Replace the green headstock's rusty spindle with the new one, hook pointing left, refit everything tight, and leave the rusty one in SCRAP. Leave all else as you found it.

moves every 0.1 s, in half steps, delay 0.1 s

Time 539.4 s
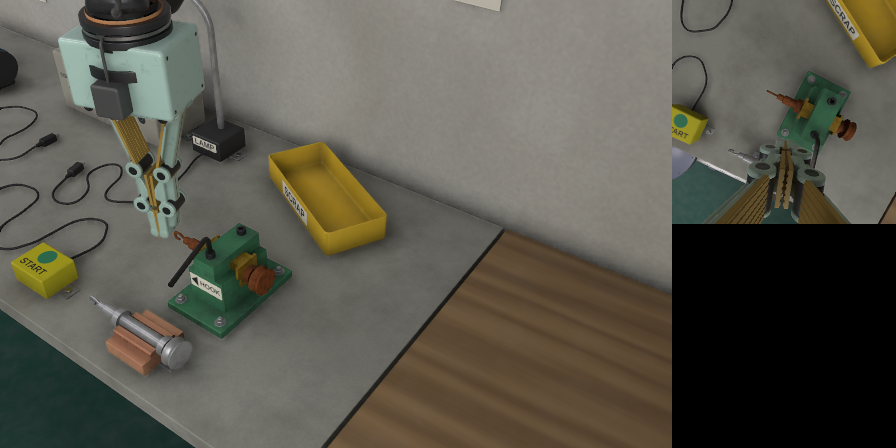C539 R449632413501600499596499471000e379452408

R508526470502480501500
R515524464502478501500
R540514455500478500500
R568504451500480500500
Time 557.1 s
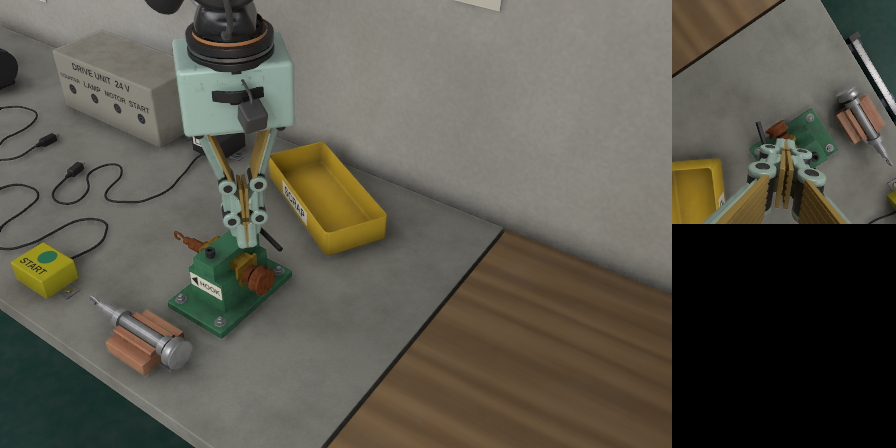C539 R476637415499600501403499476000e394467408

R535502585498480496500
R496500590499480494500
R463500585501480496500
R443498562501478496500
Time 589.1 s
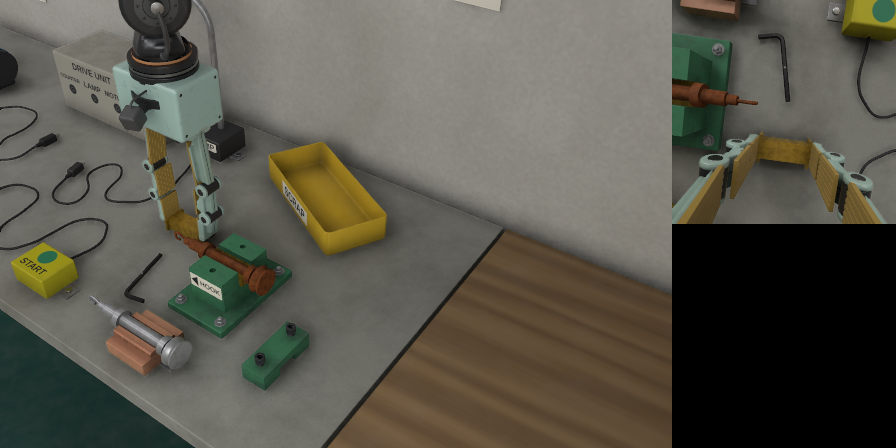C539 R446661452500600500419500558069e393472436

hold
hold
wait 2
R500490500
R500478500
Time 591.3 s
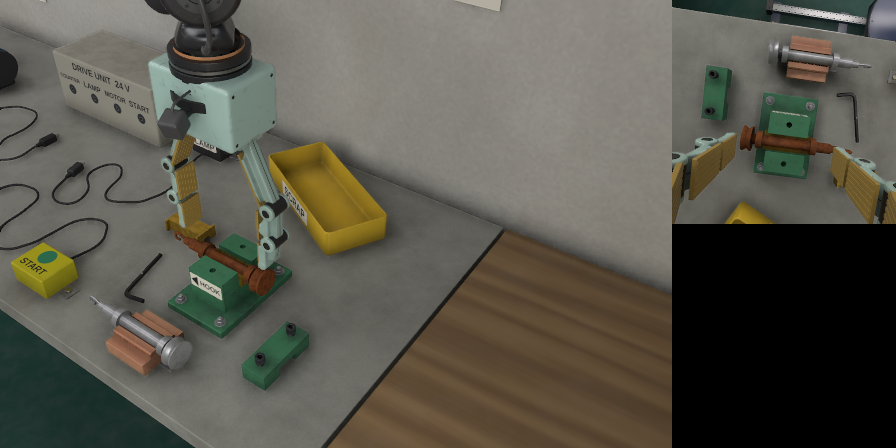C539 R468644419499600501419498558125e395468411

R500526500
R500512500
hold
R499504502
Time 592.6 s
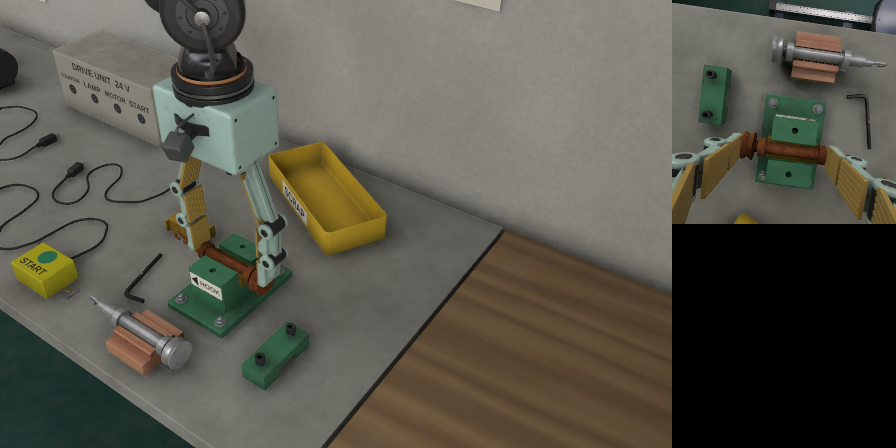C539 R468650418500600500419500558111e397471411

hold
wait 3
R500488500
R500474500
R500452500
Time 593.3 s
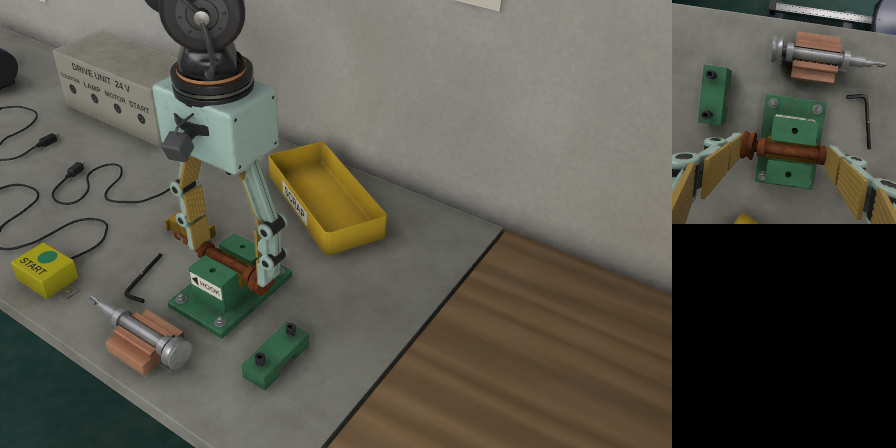C539 R468650418500600500419500558110e397471411

R503438502
R509444515500504500500
R521462531500510500500
R540482556500518500500
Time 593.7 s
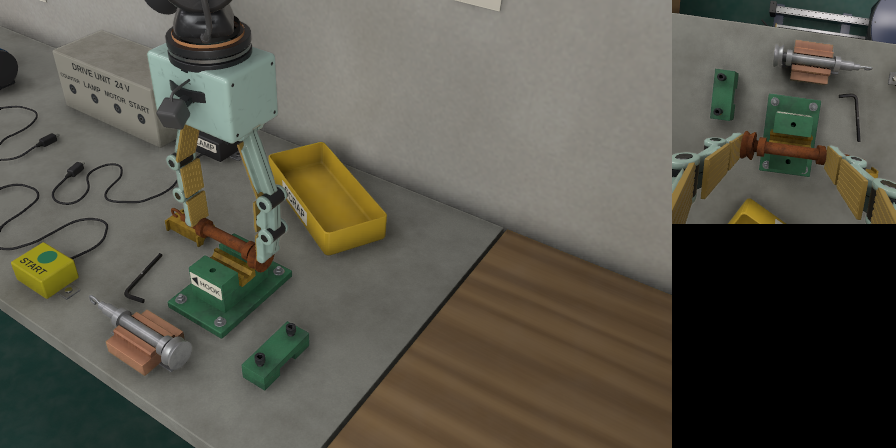C539 R469639419500600500419500559110e392465411

R552494577500524500500
R559500591500528500500
R562502593501528498500
R564506594502528497500
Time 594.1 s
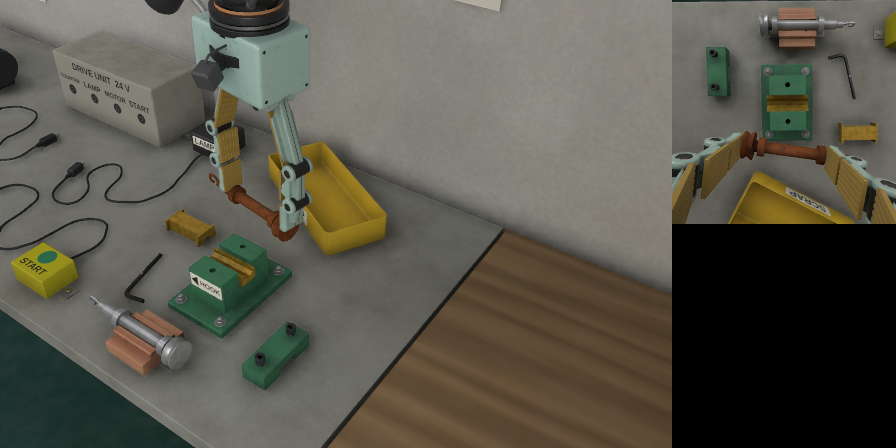C539 R479637434498600499431499572110e396471420

R564518594504528495500
R561528592501528496500
R558532585501526496500
R544528564502520494500
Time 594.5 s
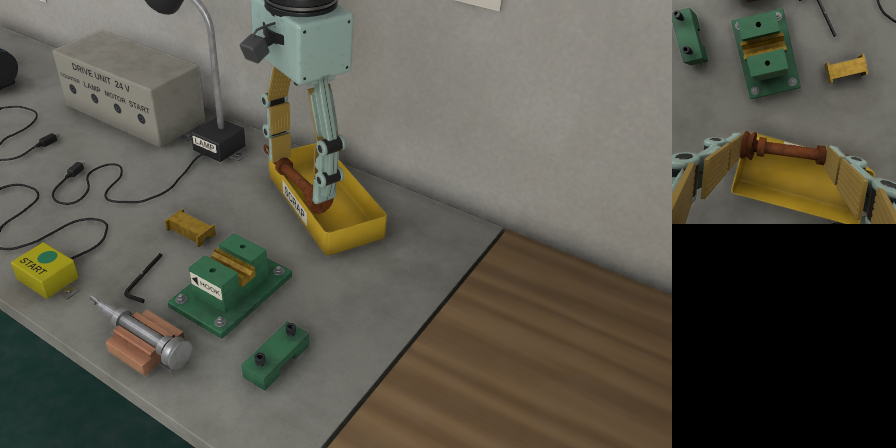C539 R492640454498600499447500585110e403484432

R530520543504512495500
R513508520
R505500504502502497500
hold
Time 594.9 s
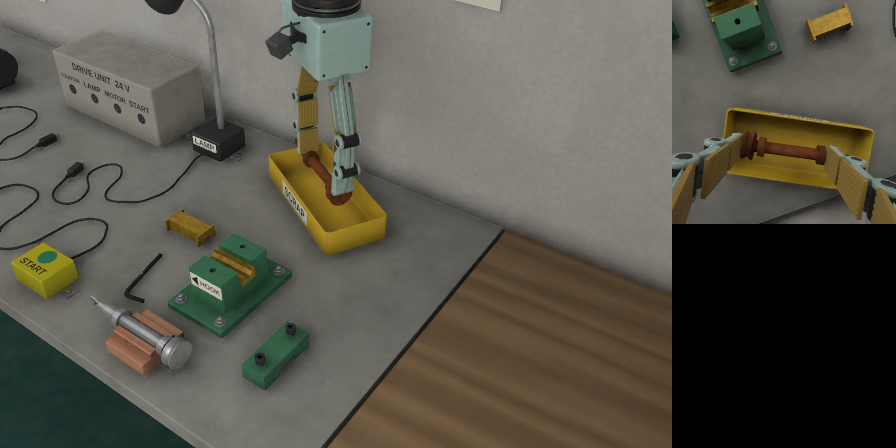C539 R499645464499600499457500590110e406492438

hold
R500508500
R500518500
R502536501
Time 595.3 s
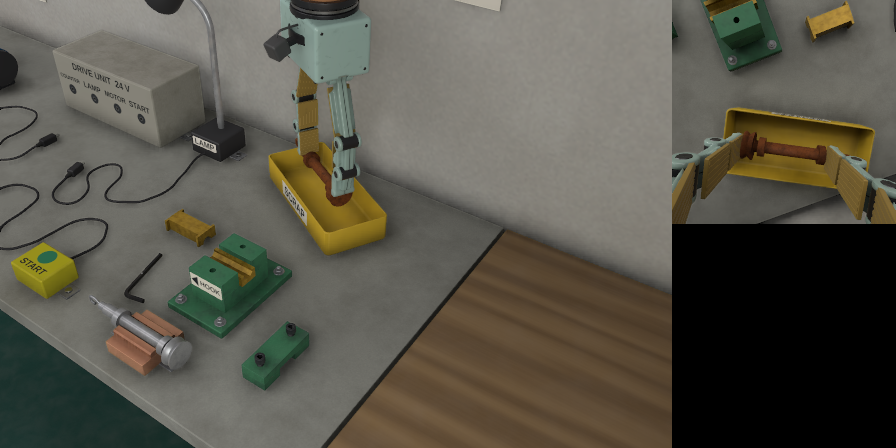C539 R498645464500600500457500590110e406492438

R500546500
R500548500
R500536500
R500520500
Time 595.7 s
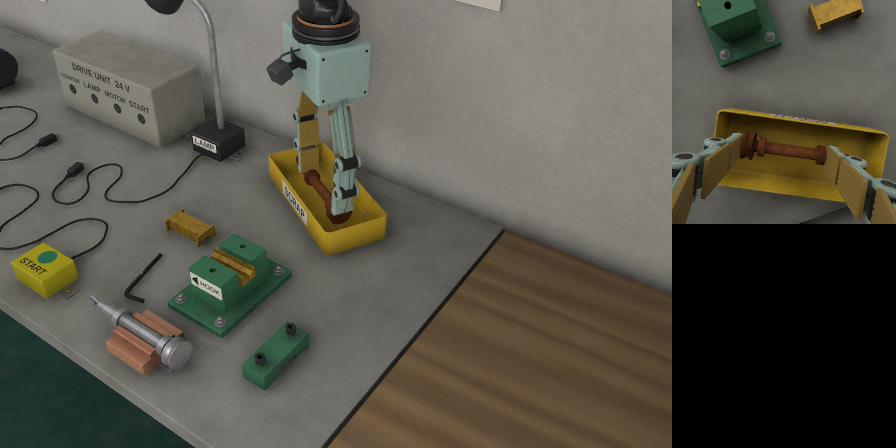C539 R499655464500600500457500590110e409498439

R498512499500500500515
hold
hold
hold
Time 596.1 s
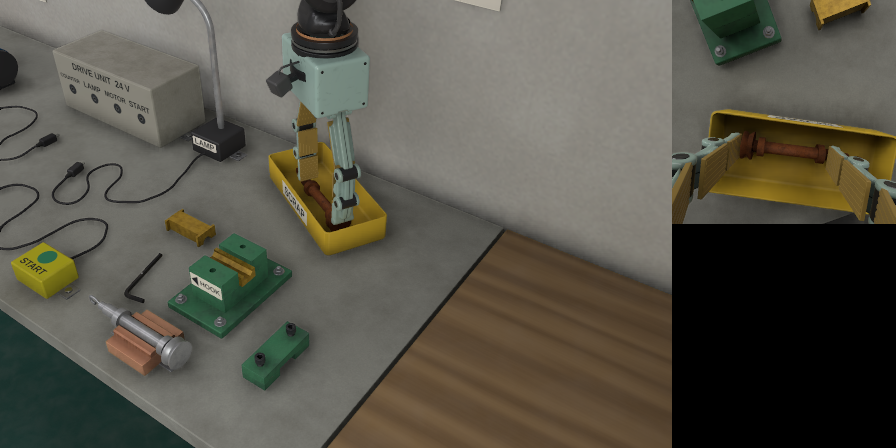C539 R498658464500600500457500590121e410499439

hold
hold
hold
R502486501
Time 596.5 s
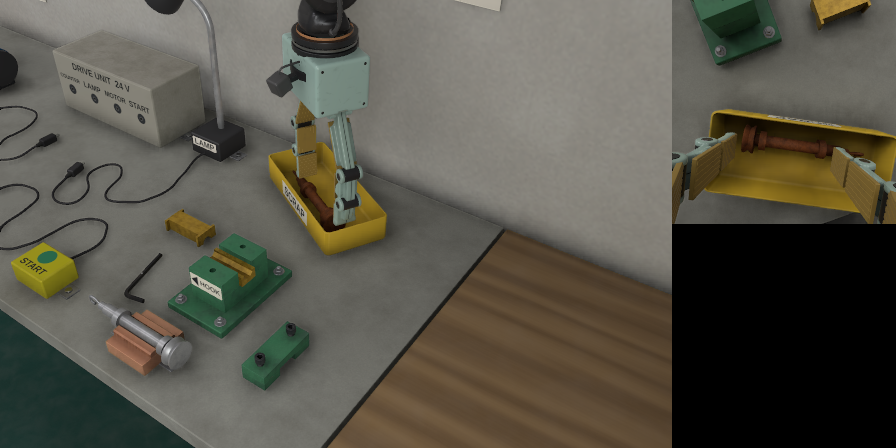C539 R498658464500600500457500590125e410499439

R502470501
R500448500
R497438498
R488444486500496500500
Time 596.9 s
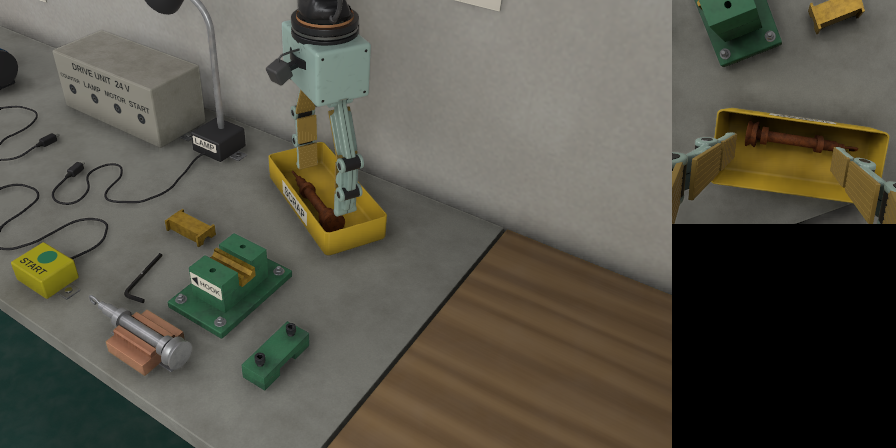C539 R499652464500600500457500590126e408496438

R478460470500494500500
R459484448500490503500
R445494427500486503500
R435500414499482502500
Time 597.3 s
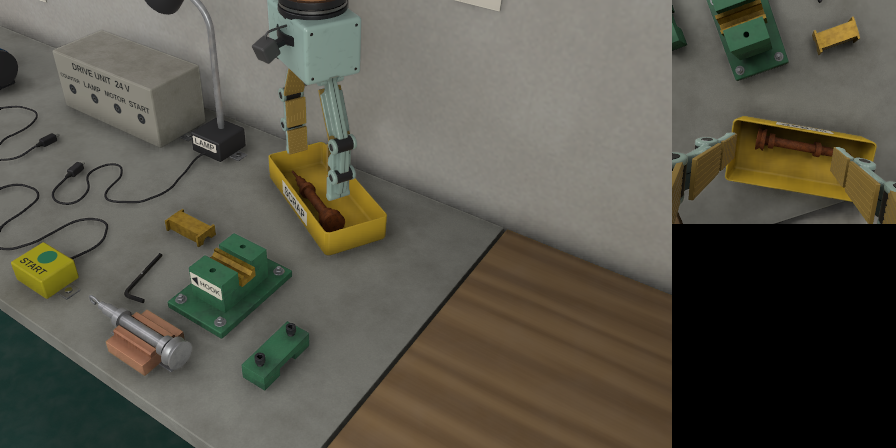C539 R494643458501600500453500588125e404486434

R431498412499482502500
R431498412499482502500
R433498410500484503500
R430500411499484504500
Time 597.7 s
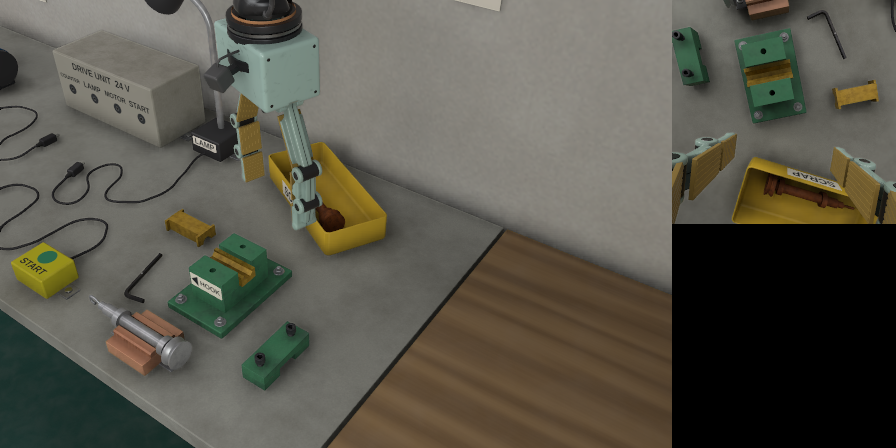C539 R480643440502600500442501581125e398474424

R431502412498482503500
R431500412498482503500
R433498410498482503500
R433500410498482503500
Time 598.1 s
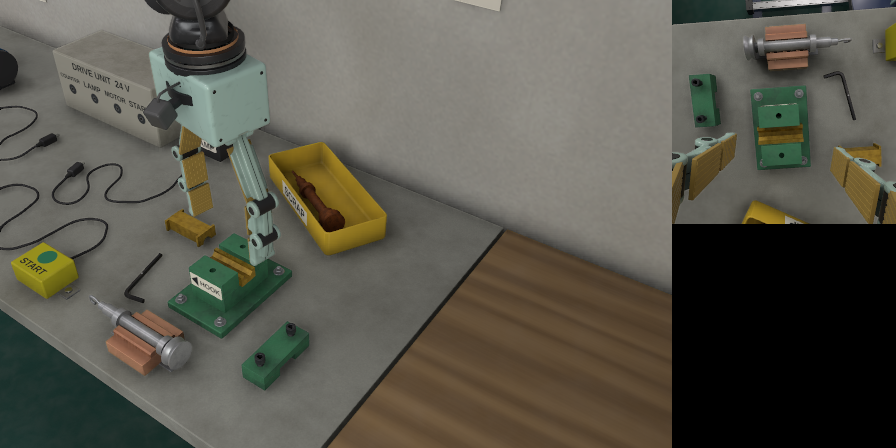C539 R465643421502600501432500573126e392465412

R431500412496482505500
R433500413496484505500
R438502420498484503500
R453510439498488503500
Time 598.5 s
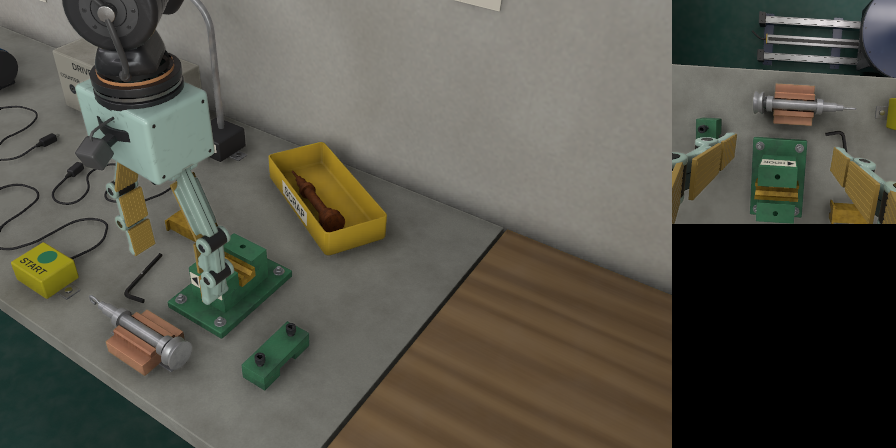C539 R451643402501600501423501563125e387459401

R470518460498492503500
R487532480
R495538494
R500532500
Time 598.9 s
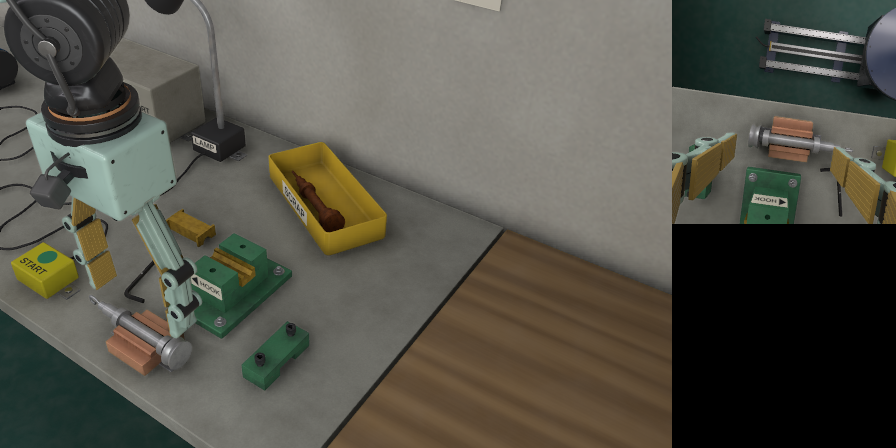C539 R444647392501600501419500558125e386459394

R502522501
hold
hold
hold
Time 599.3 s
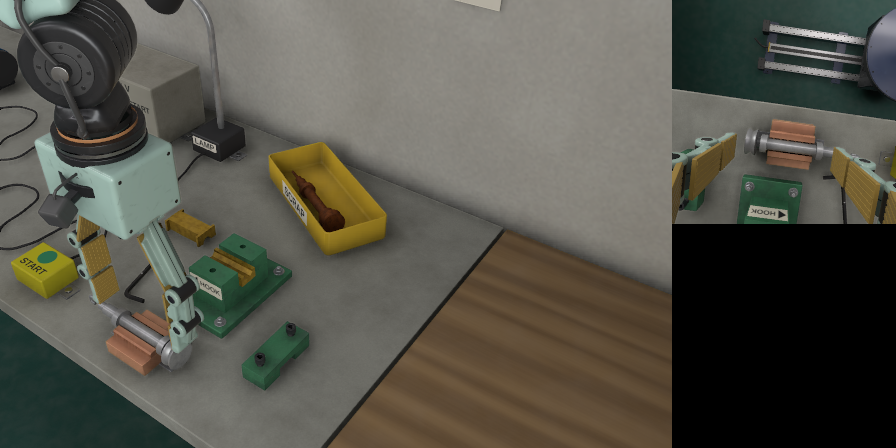C539 R444652392500600500419500558126e390462394

R500500500
R500502500
R500508500
R500514500
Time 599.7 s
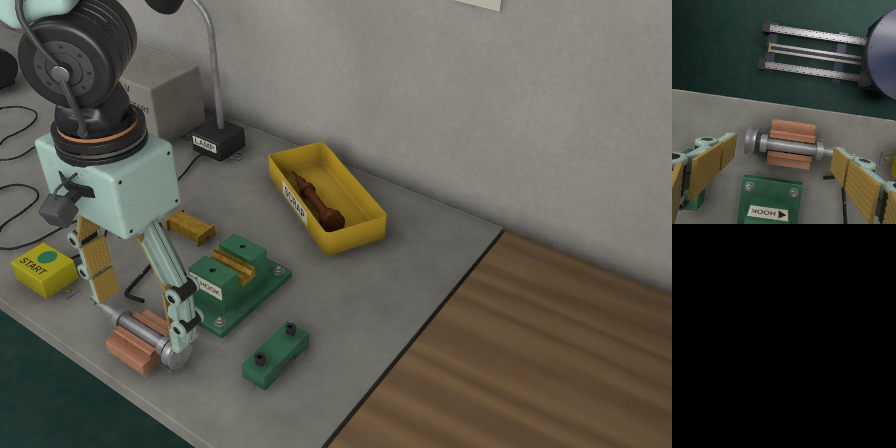C539 R444652392500600500419500558125e390462394

R500520500
R499520502
R500516500
R500508500
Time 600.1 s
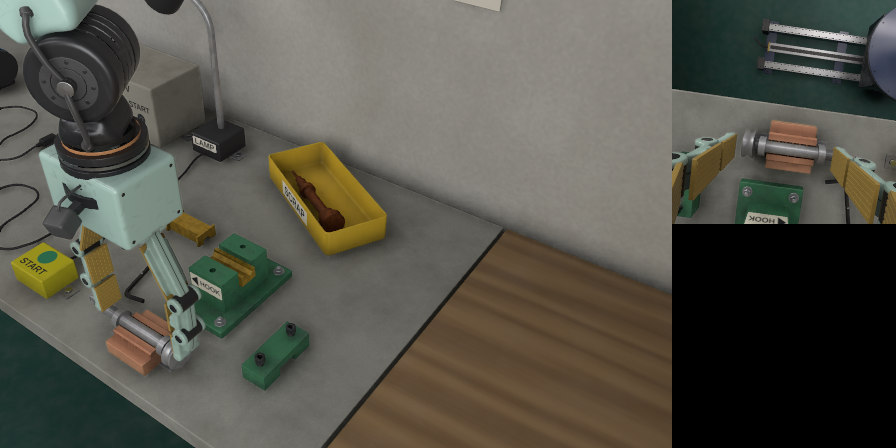C539 R444656393500600500419500558125e392465394

R500502500
R500502500500502500479
R500500500
R500500500500500500500
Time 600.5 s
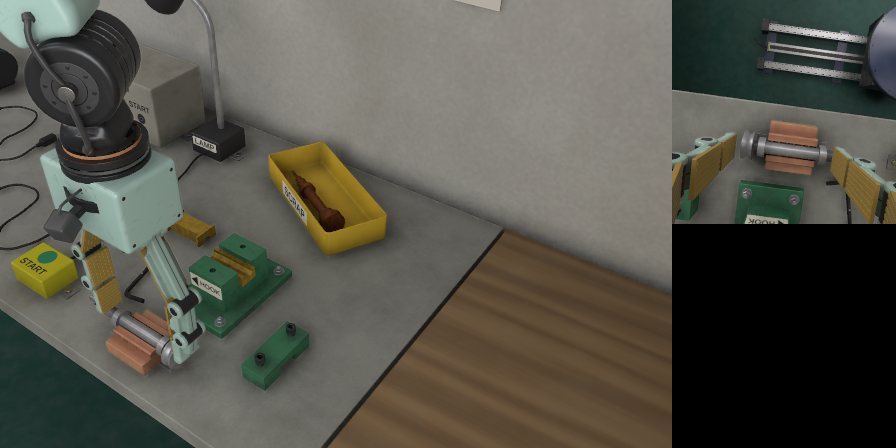C539 R444657392500600500419500559125e393466394

hold
hold
hold
hold
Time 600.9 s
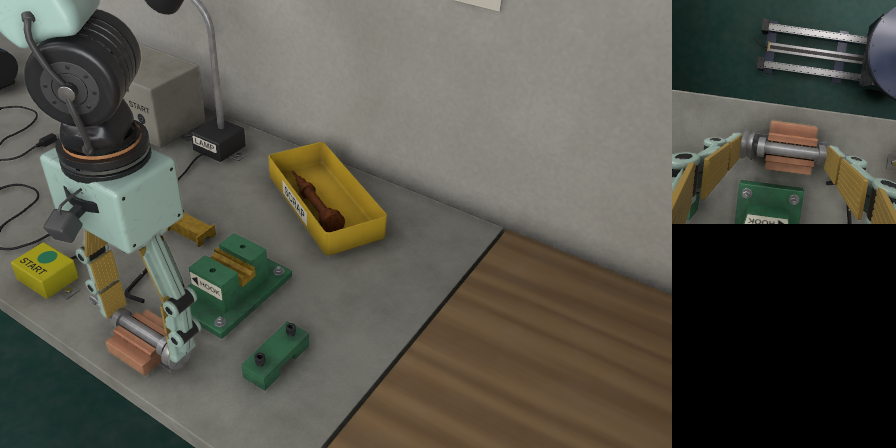C539 R444657393500600500419500559110e393465394

hold
R500490500
R500478500
R500458500
R500442500
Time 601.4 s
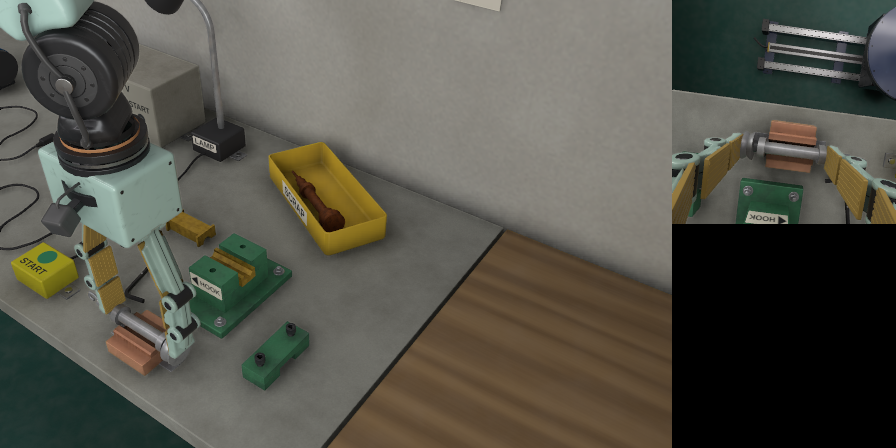C539 R444654393500600500419500559110e392464394

R500432500
R502434501
R510452510
R521470521
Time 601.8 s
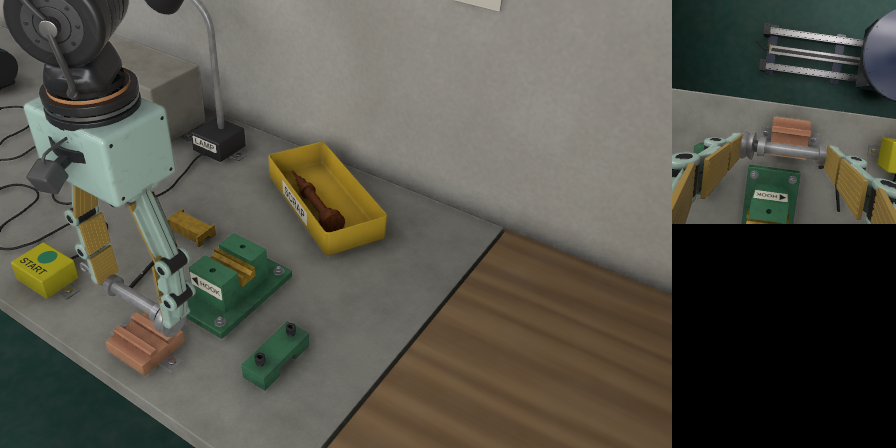C539 R444641393500600500419500559110e384456395

R541486539
R551494555
R563500566
R566500568
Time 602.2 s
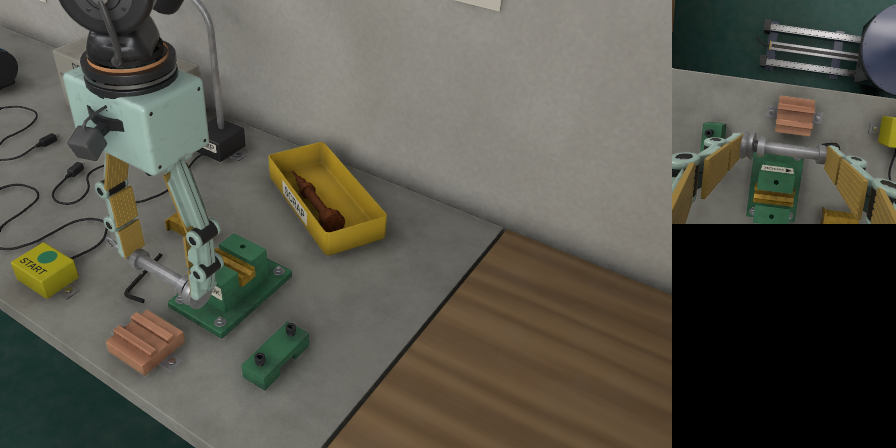C539 R453638402499600500419499559110e384456400

R566500566
R559500561
R545510547
R528518529
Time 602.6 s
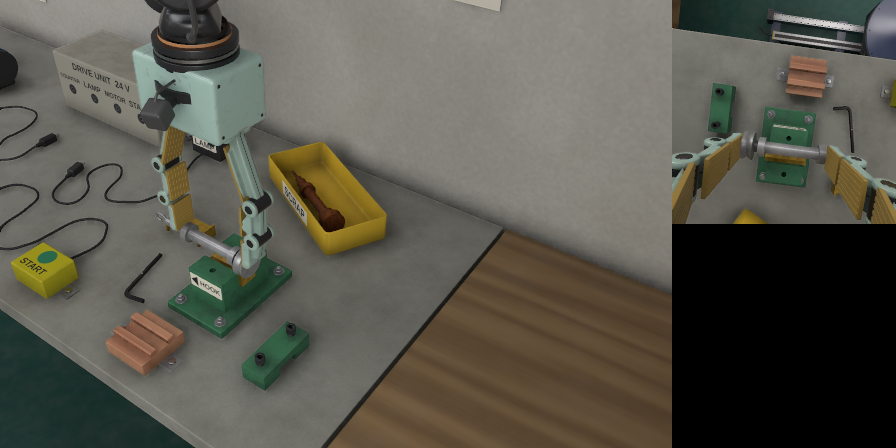C539 R466639416499600499419499559110e390463409

R511526511
R503522502
hold
R498502499
